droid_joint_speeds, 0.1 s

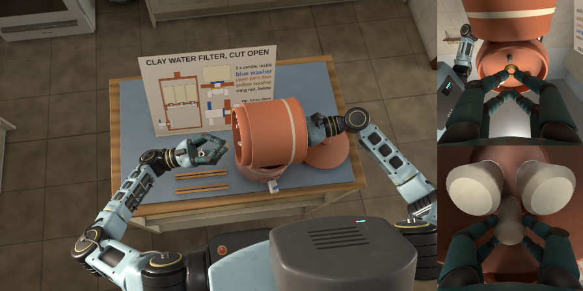R joints 14 45 -28 103 119 -64 16, 415 -77 1030, -3 97 -24, 99 0 -10, 35, tips 18 -25 130, 19 26 131, -19 24 130, -19 -23 130. L joints 22 49 -54 87 -6 69 -38, 411 95 1045, 3 -94 33, 100 5 5, 6, tips 19 13 130, 19 -9 131, -19 -6 130, -19 5 130. Torso joints 794. Base. Camera 110 136 1941, 32 -4 -95, -13 -99 0

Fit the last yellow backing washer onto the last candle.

[0.00, 0.00, 0.00, 0.00, 0.00, 0.00, 0.00, 0.82, 0.000, 0.000, 0.000, 0.000, 0.000, 0.000, 0.000, 0.000, 0.000, 0.000, 0.000, 0.000, 0.00, -0.07, -0.01, -0.01, -0.01, -0.03, -0.01, 1.00, 0.000, 0.034, 0.015, 0.000, -0.050, 0.030, 0.000, -0.049, 0.030, 0.000, 0.049, 0.030, 0.000, 0.000, 0.000, 0.00]
